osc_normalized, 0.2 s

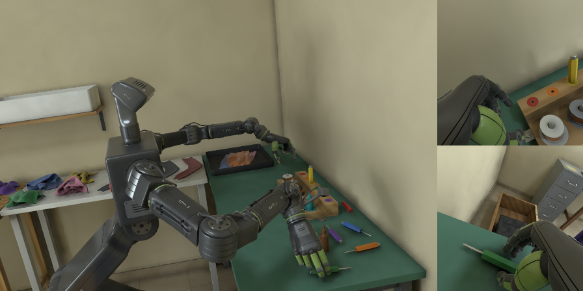R 467 -461 20, 24 -12 -96, -24 -97 6, 30, tips 15 24 125, 24 69 126, 6 70 125, -10 40 66, -22 39 60. L 654 174 104, 10 -37 -92, -97 19 -18, 25, tips 15 -19 124, 15 -75 125, 6 -43 74, -10 -40 66, -21 -39 60. Base. Camera 55 -1254 663, 20 94 -29, 96 -24 -12

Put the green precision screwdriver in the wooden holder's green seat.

[0.001, 0.004, -0.030, 0.000, 0.000, 0.000, 0.37, 0.000, 0.000, 0.000, 0.000, 0.000, 0.000, 0.000, 0.000, 0.000, 0.000, 0.000, 0.000, 0.000, 0.000, 0.000, 0.000, 0.000, 0.000, 0.000, 0.000, 0.000, 0.48, 0.000, 0.000, 0.000, 0.000, 0.000, 0.000, 0.000, 0.000, 0.000, 0.000, 0.000, 0.000, 0.000, 0.000, 0.000, 0.000, 0.000, 0.000]
